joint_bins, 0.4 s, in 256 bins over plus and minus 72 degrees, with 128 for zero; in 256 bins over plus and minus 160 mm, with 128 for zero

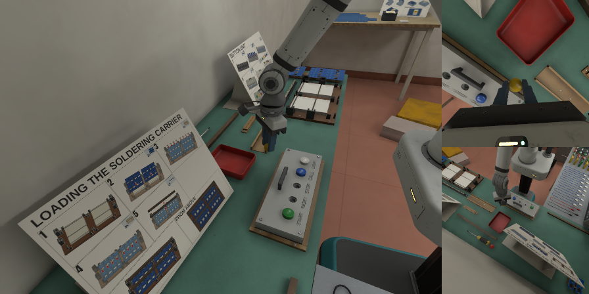R joints 1 35 115 0 30 -40, 539 -13 892, 1 0 -100, 62 -79 0, 28. Torso joints 539. Base. Camera 451 613 1370, 30 -73 -61, -94 -33 -6

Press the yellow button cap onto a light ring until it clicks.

111 116 141 127 127 163 42 128 128 128 128
